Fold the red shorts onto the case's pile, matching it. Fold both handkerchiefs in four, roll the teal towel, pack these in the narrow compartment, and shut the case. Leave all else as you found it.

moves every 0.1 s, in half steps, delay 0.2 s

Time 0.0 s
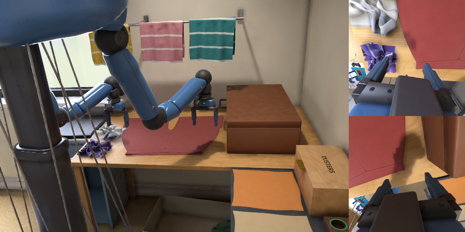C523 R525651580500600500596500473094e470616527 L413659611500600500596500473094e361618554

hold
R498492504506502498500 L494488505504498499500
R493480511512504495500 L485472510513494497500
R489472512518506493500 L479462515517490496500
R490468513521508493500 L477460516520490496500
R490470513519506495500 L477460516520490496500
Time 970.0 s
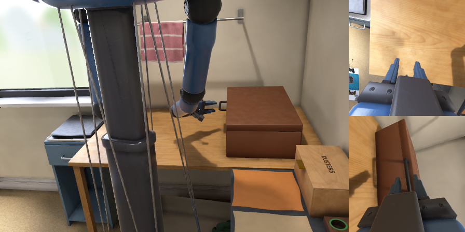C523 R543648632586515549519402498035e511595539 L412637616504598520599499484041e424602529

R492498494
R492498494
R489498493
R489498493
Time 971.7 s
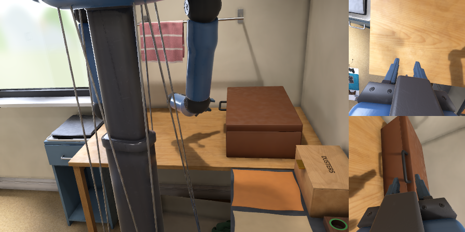C523 R538641622581538544543410498046e516601521 L412637616504598520599499484041e424602529

R504480473496506524500
R510480468498508525504
R520482465498508525500
R531484462498506525504
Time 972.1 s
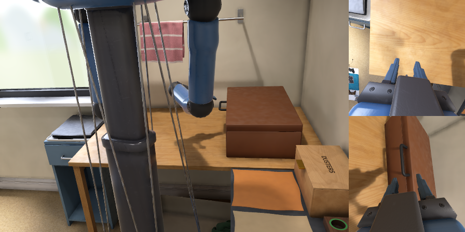C523 R539637616574554539559420498054e518602515 L411637616504598520599499484041e424602529

R537486457496506524500
R543486454496506524504
R544486453498506525500
R543486454498506525504
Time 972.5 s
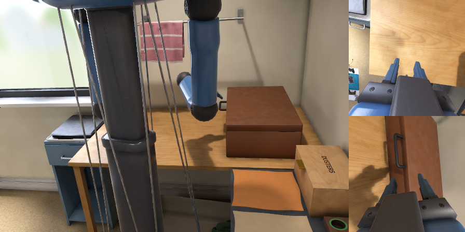C523 R546634607564568535574432497062e521603507 L412637616504598520599499484041e424602529

R543486454496506524500
R543486454496508524504
R543488454496506524500
R541490456498506523500
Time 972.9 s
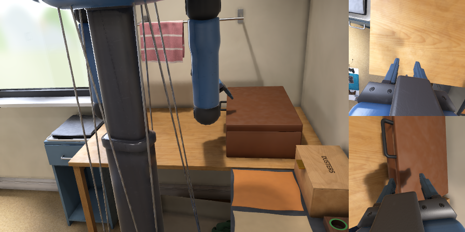C523 R557630596549582530586450494070e522603501 L412637616504598520599499484041e424602529

R540494454498506520500
R540500454498504517503
R538504455499504514500
R537506454497504513500
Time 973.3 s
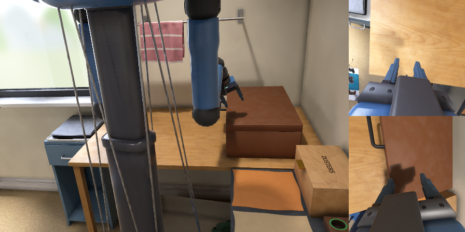C523 R565629587538589527593463492073e520603498 L412637616504598520599499484041e424602529

R537506454497504513500
R535506455497504513503
R535506455497504513500
R538506455499504514500
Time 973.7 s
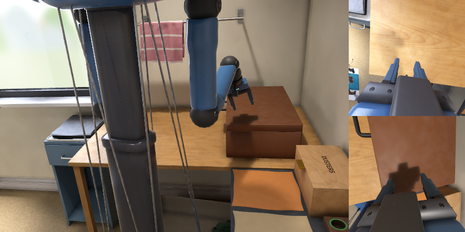C523 R573630577529592525596473490076e518603497 L412637616504598520599499484041e424602529

R538506455499504514500
R535506455497502513504
R533510455497502513500
R530514457497504513500
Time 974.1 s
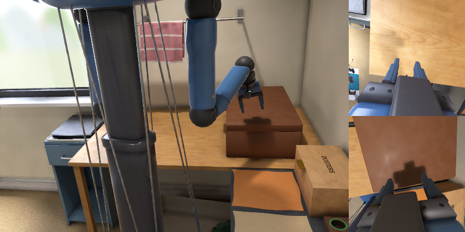C523 R581632567519595523598483488080e518603499 L412637616504598520599499484041e424602529

R522522461499504511500
R513530463498502510500
R508536462496502508500
R505540465498502507500
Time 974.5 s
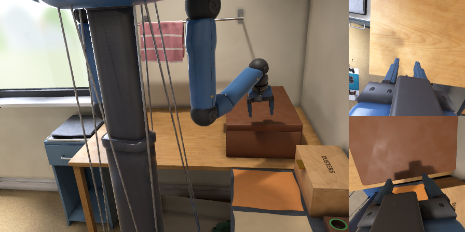C523 R587637557510597522599493486080e519603501 L412637616504598520599499484041e424602529

R503544469501502507500
R501546473499502506500
R502552480498502504500
R502558490
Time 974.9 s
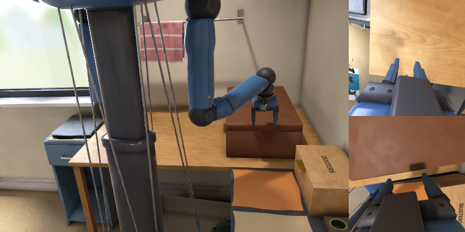C523 R588645550505598521599498484080e516603500 L412637616504598520599499484041e424602529

R502562496
R499558498500500500500
R500536500
hold
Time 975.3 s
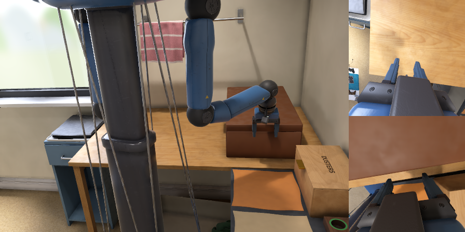C523 R588658548504598520599500484080e515603499 L412637616504598520599499484041e424602529

hold
hold
hold
hold
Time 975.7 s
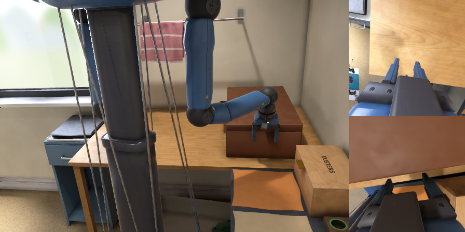C523 R588661548504598521599500484080e515603499 L412637616504598520599499484041e424602529

R500500503
R499500506
R500500510
R500500513
R499500511
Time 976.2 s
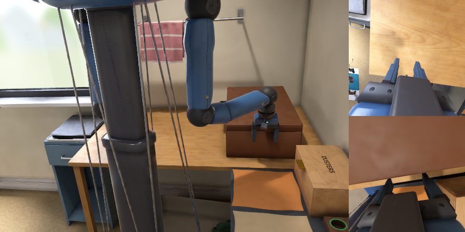C523 R588661550504598520599500484080e516603500 L412637616504598520599499484041e424602529

R499502511
R500500510
R500500510
R500500510
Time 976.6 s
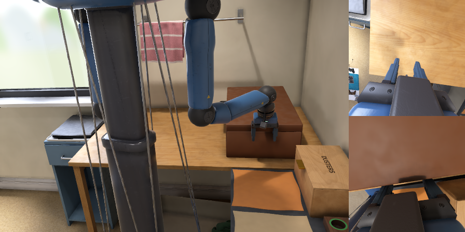C523 R588661552504598520599500484080e517603500 L412637616504598520599499484041e424602529

R500500510
R502498512
R504498515
R506498516
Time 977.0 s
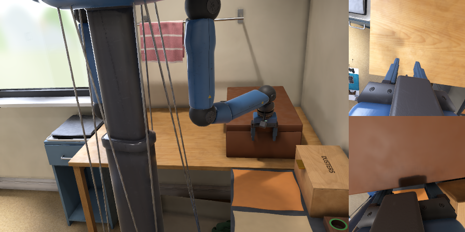C523 R588662553504598520599500483080e518603500 L412636616504598520599499484041e424602529

R504500517
R504500517
R503498516
R503498513
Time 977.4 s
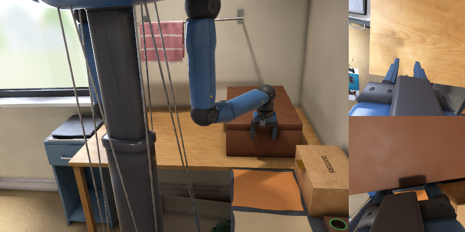C523 R589662556504598520599500484080e520603501 L412637616504598520599499484041e424602529

R503498513
R503498516
R504498517
R506500516
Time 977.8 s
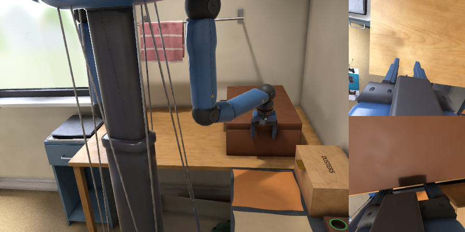C523 R589662558503598520599500484080e521603502 L411636616504598520599499484041e424602529

R504500515
R503498516
R503498516
R504498515
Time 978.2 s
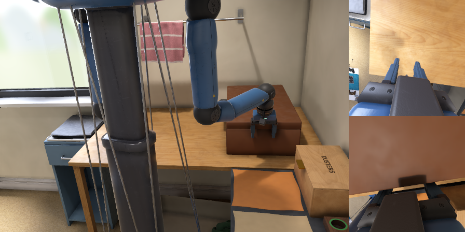C523 R590662561504598520599500484080e522603503 L412637616504598520599499484041e424602529

R503498513
R502498512
hold
hold
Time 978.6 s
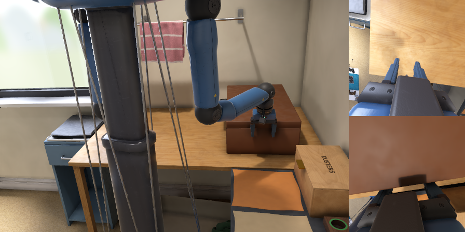C523 R590662562503598520599500484080e523603504 L412637616504598520599499484041e424602529

hold
R502494493503498500507 L501500502500500500513
R499488480503498500514 L501500502500500500527
R495486473
R497482474 L499500498500500500540
